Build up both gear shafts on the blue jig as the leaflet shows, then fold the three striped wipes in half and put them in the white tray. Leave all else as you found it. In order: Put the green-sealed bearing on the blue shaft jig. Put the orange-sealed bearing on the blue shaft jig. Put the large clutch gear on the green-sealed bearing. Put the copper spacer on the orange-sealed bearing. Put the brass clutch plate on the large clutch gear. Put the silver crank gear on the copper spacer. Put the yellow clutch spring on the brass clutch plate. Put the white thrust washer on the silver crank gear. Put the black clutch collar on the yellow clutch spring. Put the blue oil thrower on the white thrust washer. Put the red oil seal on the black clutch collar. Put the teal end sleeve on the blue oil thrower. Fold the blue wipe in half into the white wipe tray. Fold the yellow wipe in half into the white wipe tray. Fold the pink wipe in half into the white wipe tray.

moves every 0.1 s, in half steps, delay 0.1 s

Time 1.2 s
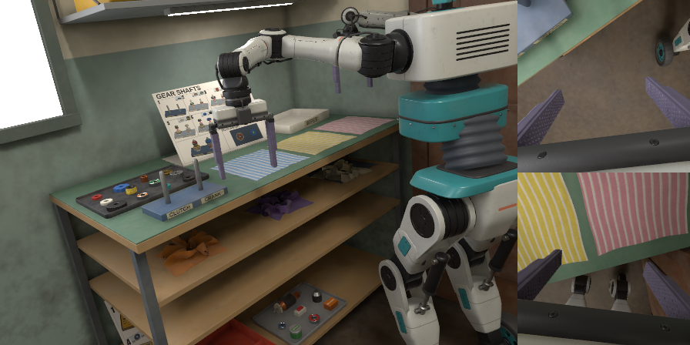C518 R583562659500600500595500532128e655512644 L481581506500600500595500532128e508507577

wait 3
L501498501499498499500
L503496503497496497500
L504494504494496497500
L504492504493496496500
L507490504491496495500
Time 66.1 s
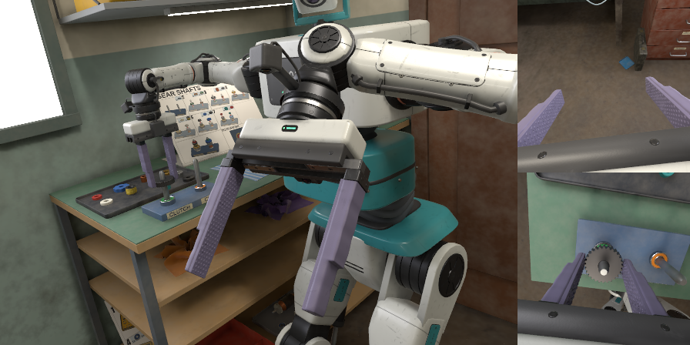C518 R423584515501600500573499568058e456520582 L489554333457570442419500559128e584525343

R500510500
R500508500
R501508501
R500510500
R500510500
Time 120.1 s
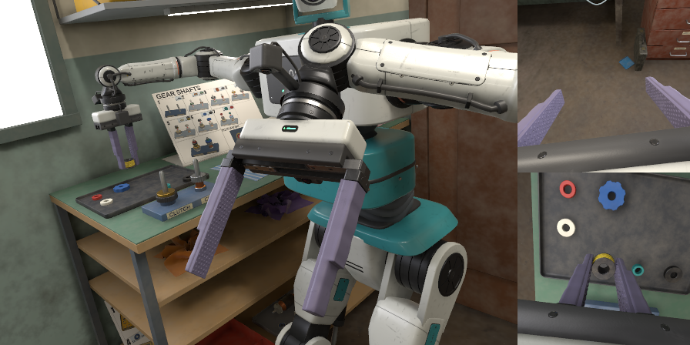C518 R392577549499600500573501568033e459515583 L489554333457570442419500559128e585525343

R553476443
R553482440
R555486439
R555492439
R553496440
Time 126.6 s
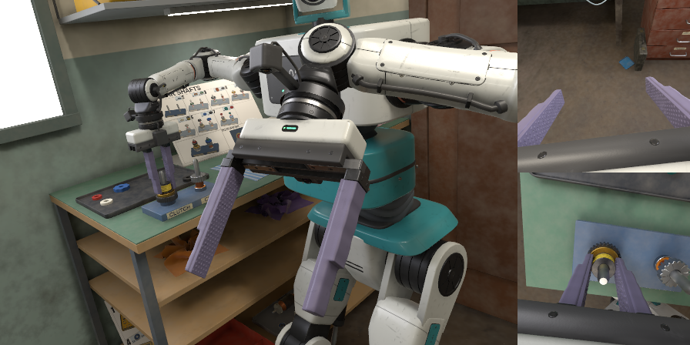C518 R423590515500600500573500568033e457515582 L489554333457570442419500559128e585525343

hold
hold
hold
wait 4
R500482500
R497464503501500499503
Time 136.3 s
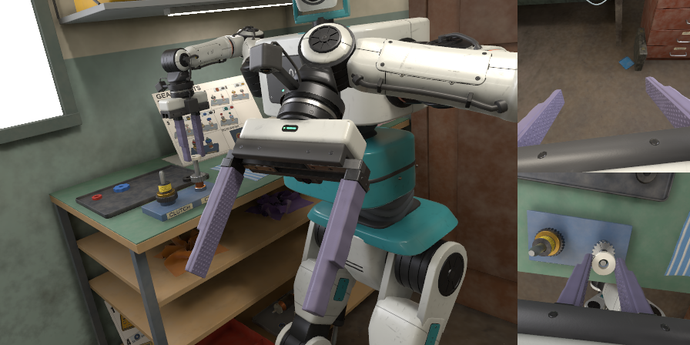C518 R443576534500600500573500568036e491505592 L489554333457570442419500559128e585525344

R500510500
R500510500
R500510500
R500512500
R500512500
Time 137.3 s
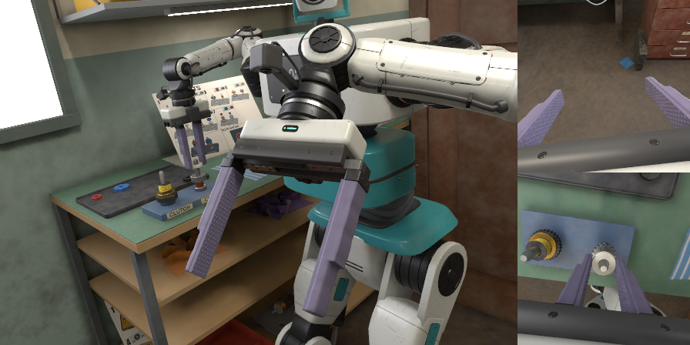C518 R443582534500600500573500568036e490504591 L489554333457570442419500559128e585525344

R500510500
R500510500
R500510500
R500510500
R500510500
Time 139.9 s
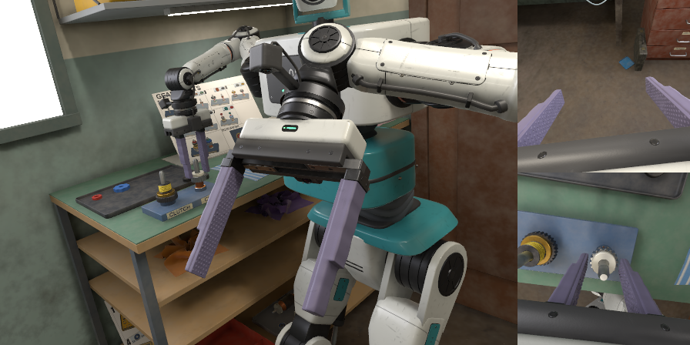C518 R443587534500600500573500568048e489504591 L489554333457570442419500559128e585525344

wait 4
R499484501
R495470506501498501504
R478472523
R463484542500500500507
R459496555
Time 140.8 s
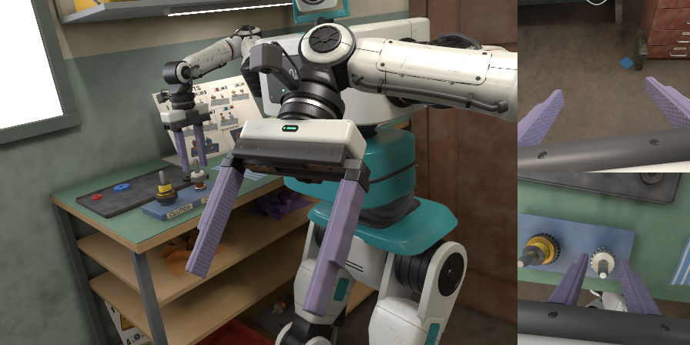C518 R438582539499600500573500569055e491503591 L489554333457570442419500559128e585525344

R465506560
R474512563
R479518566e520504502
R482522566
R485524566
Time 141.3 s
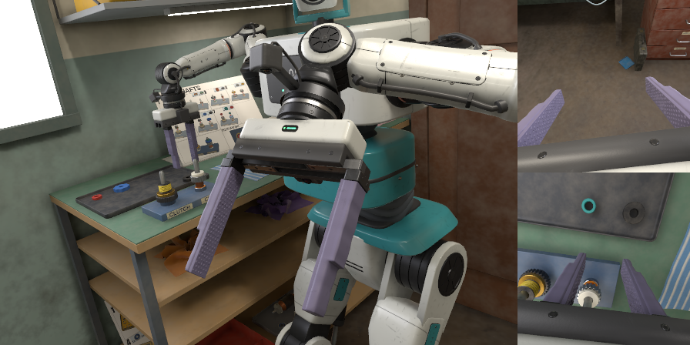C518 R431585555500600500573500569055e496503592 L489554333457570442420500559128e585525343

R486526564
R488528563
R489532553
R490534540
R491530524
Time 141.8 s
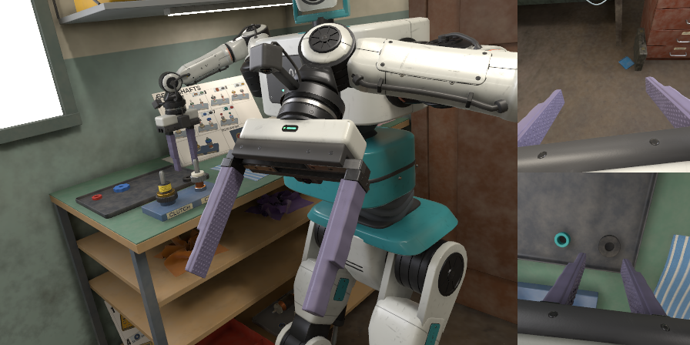C518 R428593571500600500573500569055e497504592 L489554333457570442420500559128e585525344

R493522510e490512502
R497512503
hold
hold
hold
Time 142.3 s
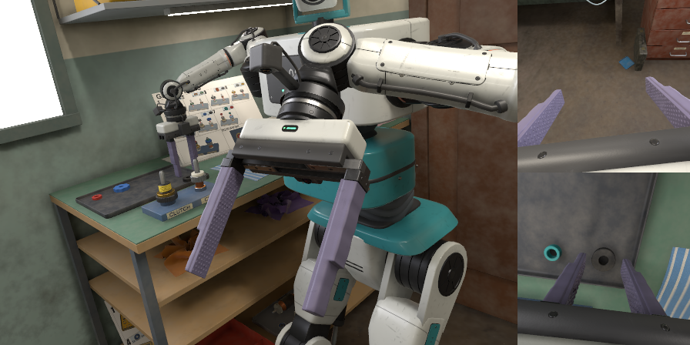C518 R427597573500600500573500569055e496506592 L489554333457570442419500559128e585525344

R500502500
R501506499
R501510499
R500510500
R500510500
R500510500
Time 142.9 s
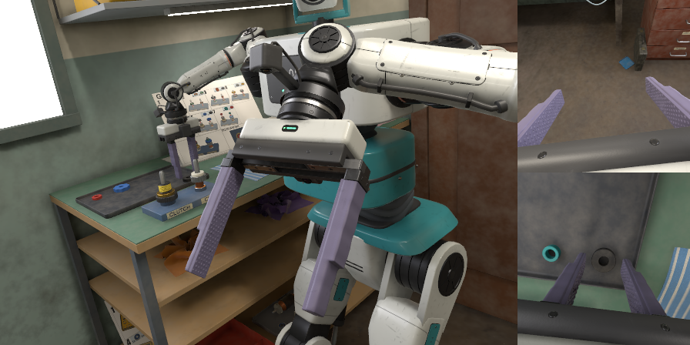C518 R427599573500600500573500569055e495506592 L489554333457570442419500559128e585525344

R500510500
R499510499
R499510499
R500510500
R501508501
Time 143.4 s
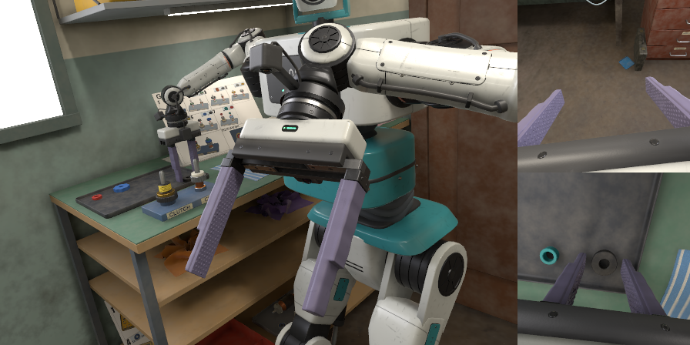C518 R427602573500600500573500569055e494506592 L489554333457570442419500559128e585525344

hold
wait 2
R500500500500500500495
hold
hold
R500500500500500500495
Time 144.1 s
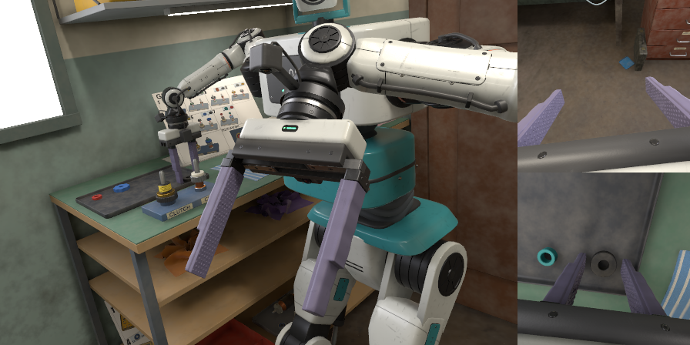C518 R427603573500600500573500568050e494506592 L489554333457570442419500559128e585525344

hold
R500500500500500500495
hold
R500500500500500500495
hold
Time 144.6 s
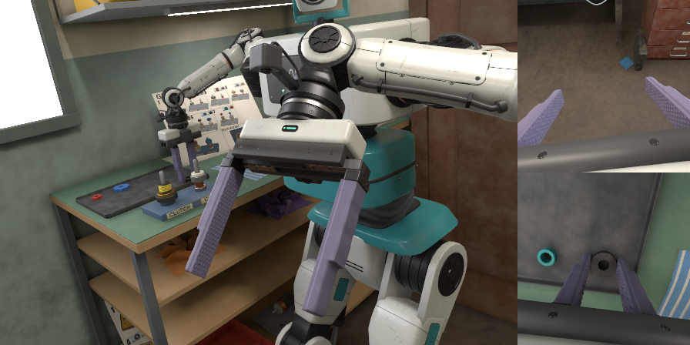C518 R427603573500600500573500568040e494506592 L489554333457570442419500559128e585525344

R500500500500500500495
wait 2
R499480499
R500458497
R501440496500500497500
R498426493e514494500
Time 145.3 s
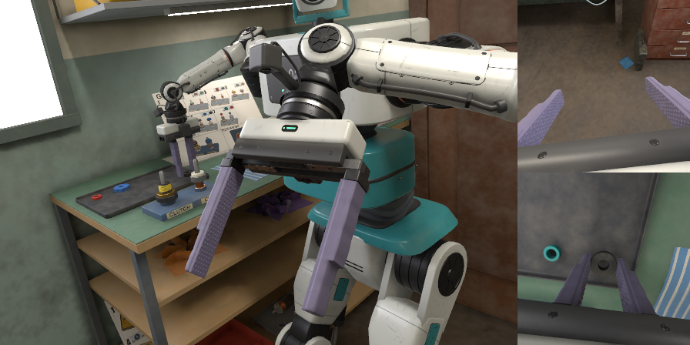C518 R427595573500600500573500569040e496504592 L489554333457569442419500559128e585525344

R497424480
R495430462
R491444445
R488458431
R488468425
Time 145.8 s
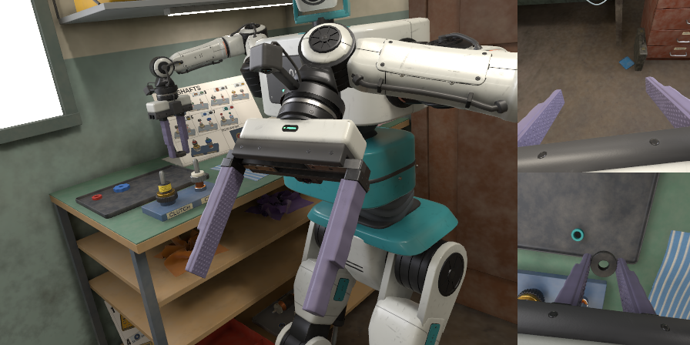C518 R425577561501600501573499568040e493503591 L489554333457569442419500559128e585525344

R488476423
R486482418
R486488418
R486492418e433524489
R486496418e429530485
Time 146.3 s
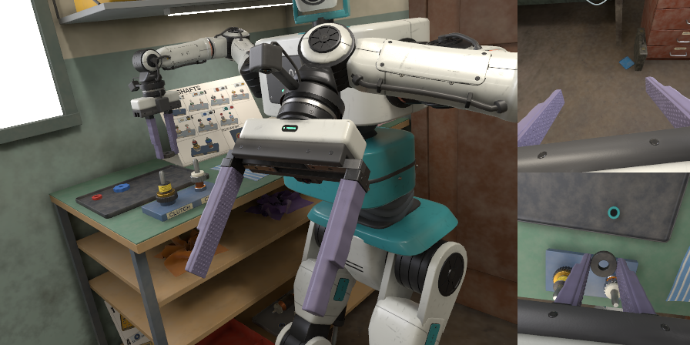C518 R421573538501600501573499568040e476506589 L489554333457570442419500559128e585525343

R488500425
R490502435
R493500452
R495500470
R497500486
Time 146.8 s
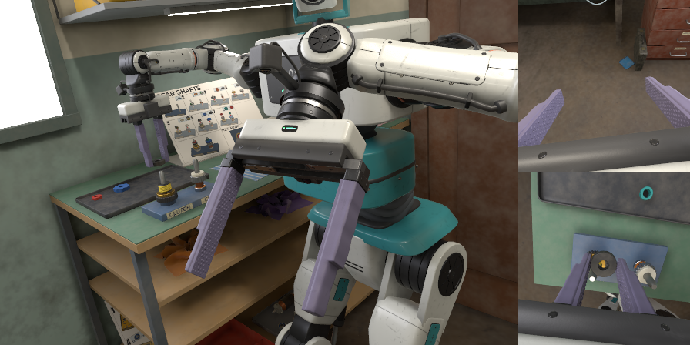C518 R419573523501600500573499568040e461512584 L489554333457570442419500559128e585525343

hold
hold
hold
R507498490
R512498478
R516498471499500501500
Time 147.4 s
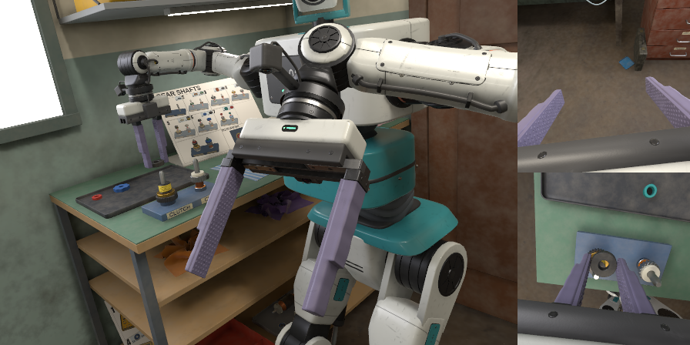C518 R420573521501600500573499568040e459513583 L489554333457570442419500559128e585525344

R516500468499500501500
R512504478
R505508489
R504506496
R501502499
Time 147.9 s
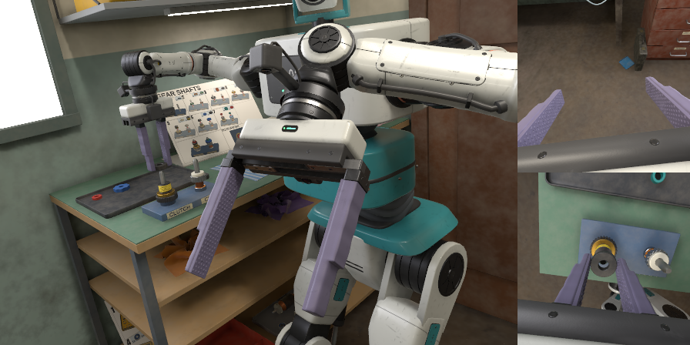C518 R423574515500600500573500568040e457515582 L489554333457570442419500559128e585525344

hold
hold
R500502500
R500506500
R500510500
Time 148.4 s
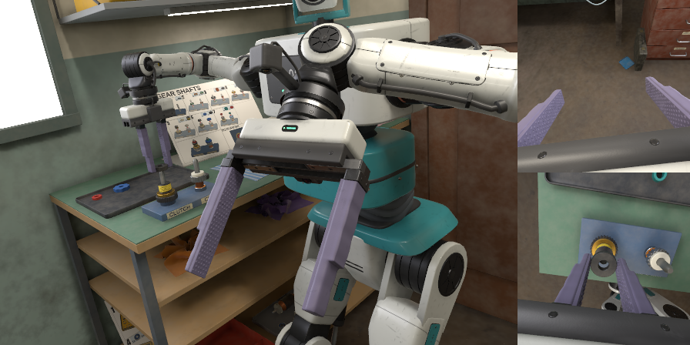C518 R423574515500600500573500568040e457515582 L489554333457570442419500559128e585525344

R500510500
R500508500
R499508501
R499510501
R500510500
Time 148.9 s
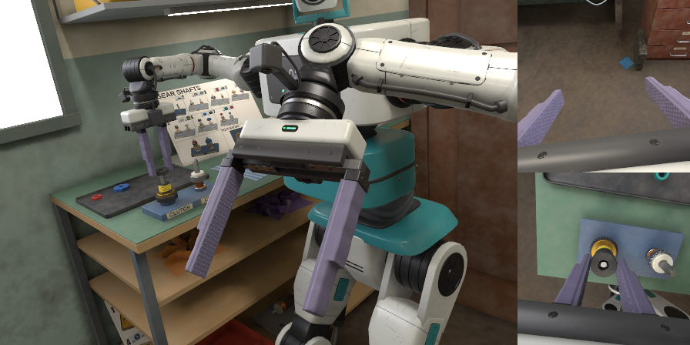C518 R422578515500600500573500568040e457515582 L489554333457570442419500559128e585525344

R500510500
R500510500
R500510500
R500510500
R500508500
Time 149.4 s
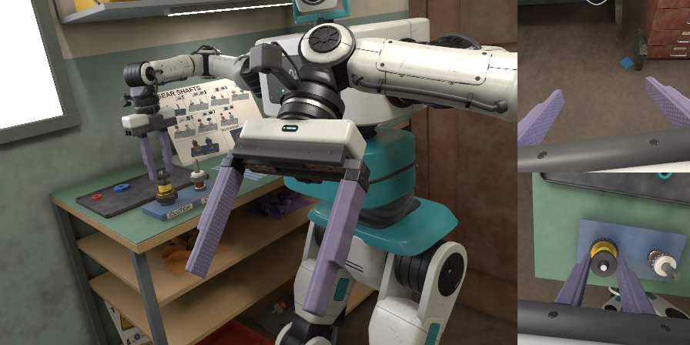C518 R422580515500600500573500568040e457514582 L489554333457570442419500559128e585525344

R500508500
R500510500
R500510500
R500508500
R500506500
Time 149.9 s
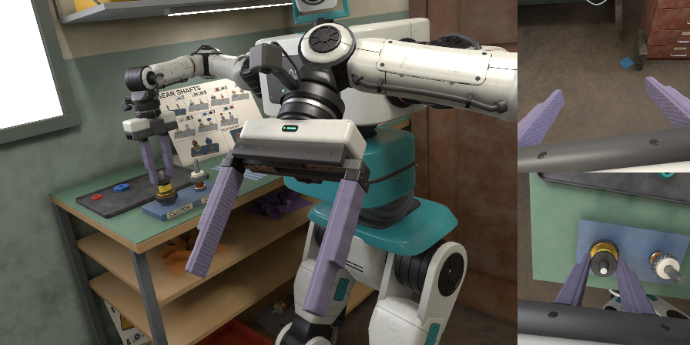C518 R422583515500600500573500568040e457514582 L489554333457570442419500559128e585525344

R500504500
R500504500
R500504500
R500504500
hold
R500500500
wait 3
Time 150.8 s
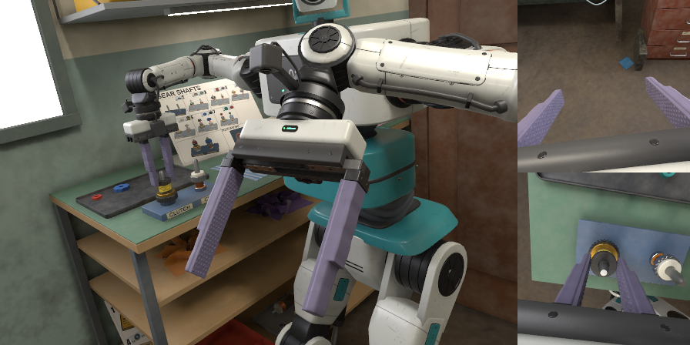C518 R422584515500600500573500568040e457514582 L489554333457570442419500559128e585525344

hold
hold
R500500500500500500512
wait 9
R500482500
R496466504501500501509
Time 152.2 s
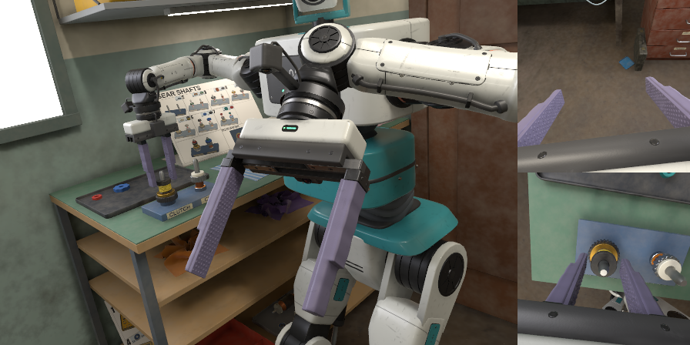C518 R423583515500600500573500568052e457514582 L489554333457570442419500559128e585525344

R478468523
R459480544501500499515
R448492555
R445504558500500500500
R448510558
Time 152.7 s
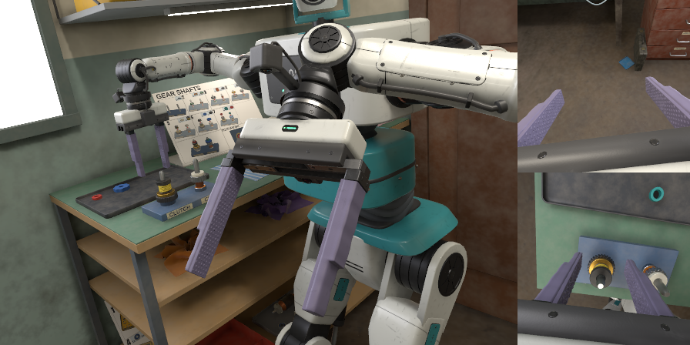C518 R413577525500600500573500568067e460512583 L489554333457570442420500559128e585525344

R448514558
R448518558
R447518557
R448518555
R449520557
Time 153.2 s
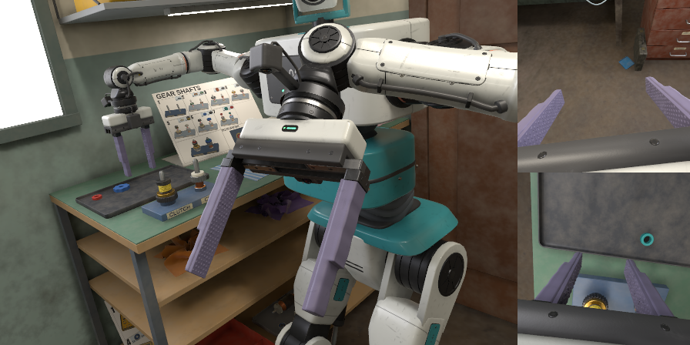C518 R397582542500600500573500569067e460512583 L489554333457570442420500559128e585525344

R448518558
R447518557
R448520555
R449518557
R448518558
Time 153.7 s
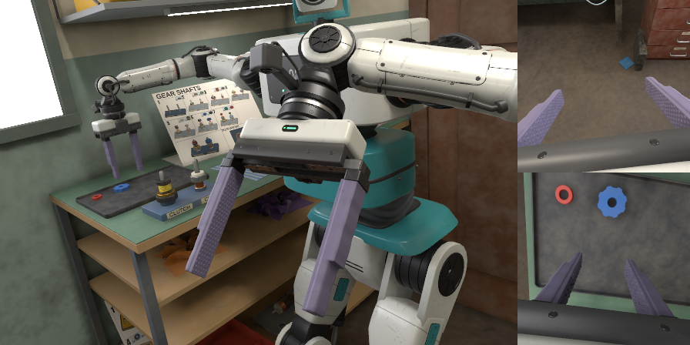C518 R384587557500600500573500568067e454516580 L489554333457570442420500559128e585525344

R448520555
R456528547
R466534536
R478530523
R489522512
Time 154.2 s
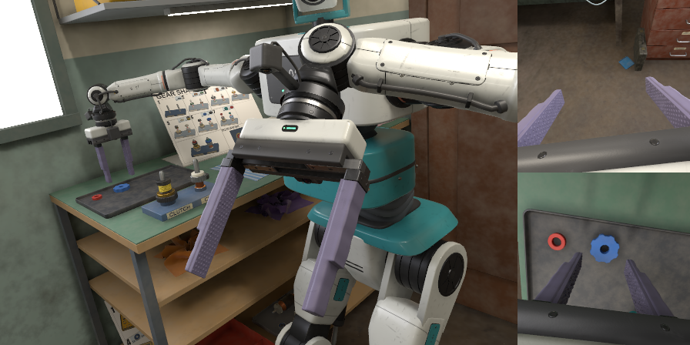C518 R372595570500600500573500568067e447524575 L489554333457570442420500559128e585525344

hold
R499502501
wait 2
R500500500500500500495
R500504500
R500508500
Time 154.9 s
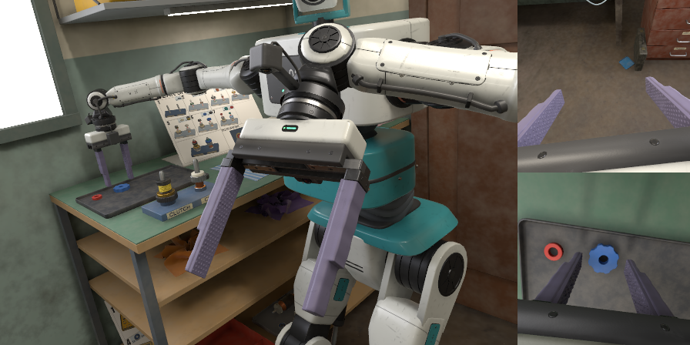C518 R371597571500600500573500568067e446524574 L489554333457570442419500559128e585525344

R500510500
R500510497
R500510497
R500510500
R501510501
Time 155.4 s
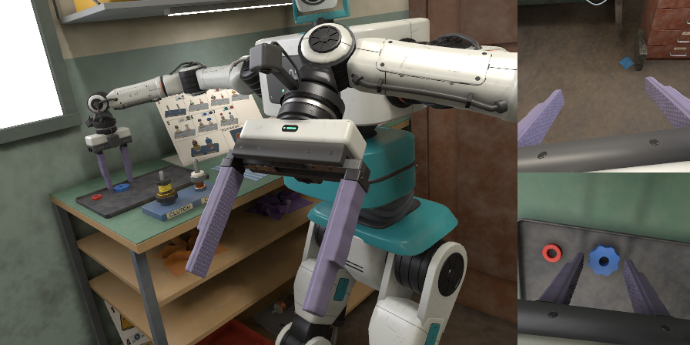C518 R371599570500600500573500568062e446525574 L489554333457570442419500559128e585525344

R500508500
R500508500
R500510500
R500510500
R500508500
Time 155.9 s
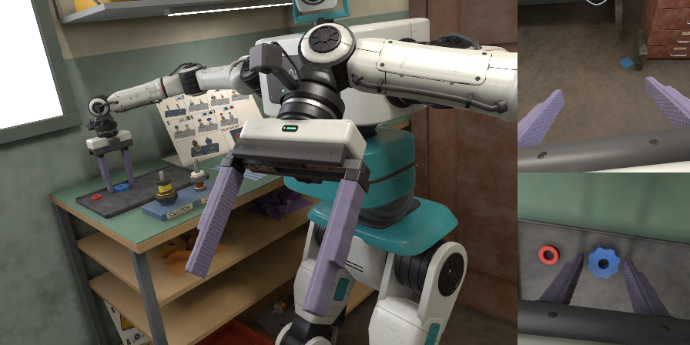C518 R372602571500600500573500568062e446525574 L489554333457570442419500559128e585525344

hold
R500502500
hold
hold
R500500500500500500495
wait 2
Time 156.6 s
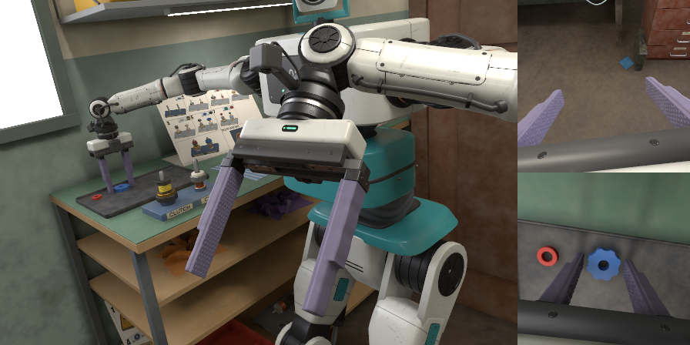C518 R372603571500600500573500568062e446525574 L489554333457570442419500559128e585525344

R500500500500500500495
R500500500500500500495
R500500500500500500495
hold
R500500500500500500495
R500500500500500500495
R500500500500500500504
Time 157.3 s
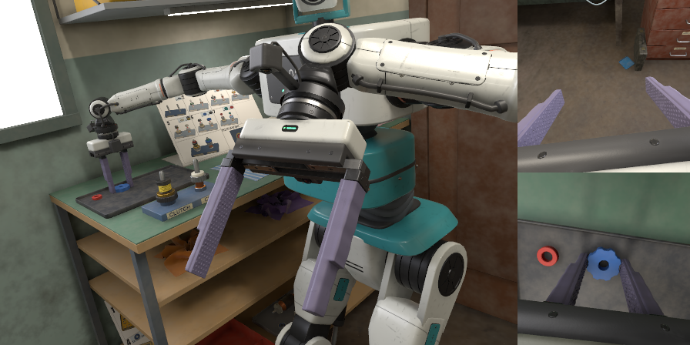C518 R372603571500600500573500568051e446525574 L489554333457570442419500559128e585525344

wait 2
R500478500
R500454500
R504430498
R511418494499500499500
R528420488
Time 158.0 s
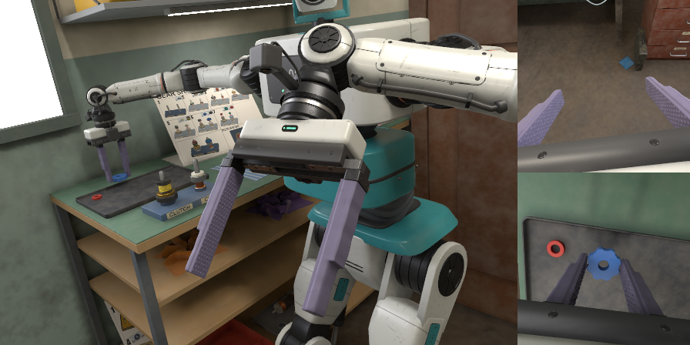C518 R373589570500600500573500568051e448522575 L489554333457570442419500559128e585525344

R547432476
R564448467e552462535
R577466459
R581476458
R582480459
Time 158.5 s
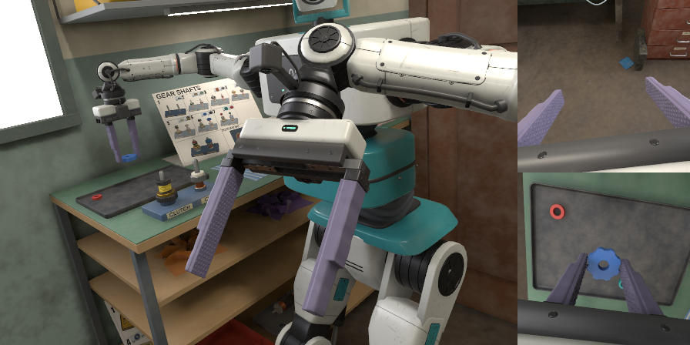C518 R390576561499600501573500569051e462511584 L489554333457570442419500559128e585525344

R582484456
R584486455
R582492456
R584496458e551486513
R584498455e551490513
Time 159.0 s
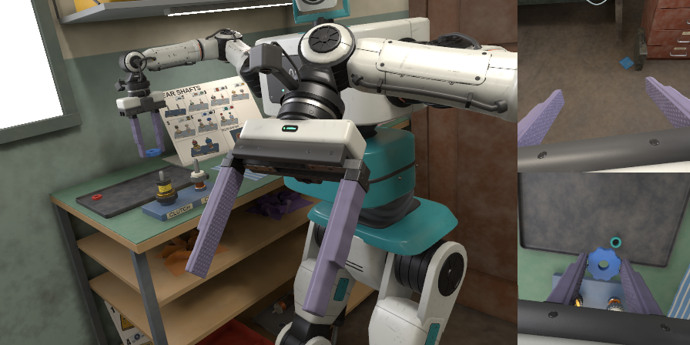C518 R413572550499600501573500569051e477504589 L489554333457570442419500559128e585525344

R582500456e548488510
R577502459e540492507
R567502464
R549502474499502499500
R529500484
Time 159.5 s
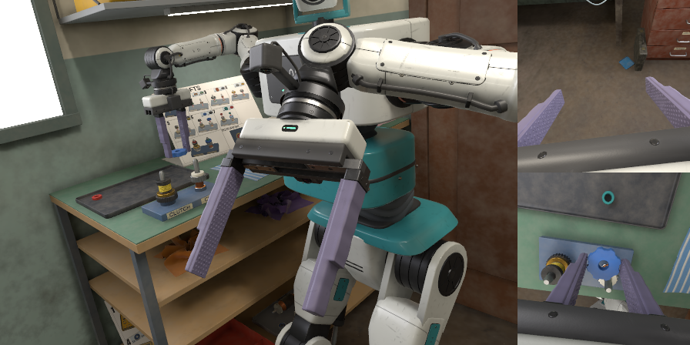C518 R432572540500600500573500568051e488502590 L489554333457570442419500559128e585525344

R514500491
hold
hold
hold
R507500496
R515500492
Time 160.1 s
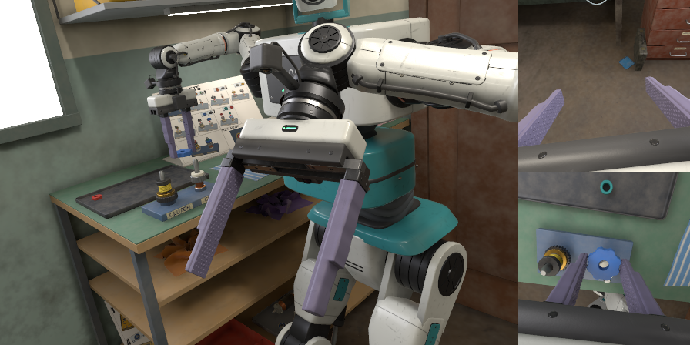C518 R435572538500600500573500568051e489502591 L489554333457570442419500559128e585525344

R524500487500498500500
R528500485
R528500485
R525502485
R515506490
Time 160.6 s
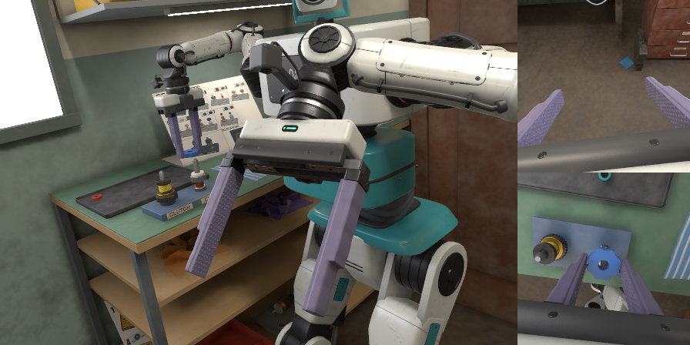C518 R441572535500600500573500569051e492501591 L489554333457570442419500559128e585525344

R506508497
R503506500
hold
hold
hold
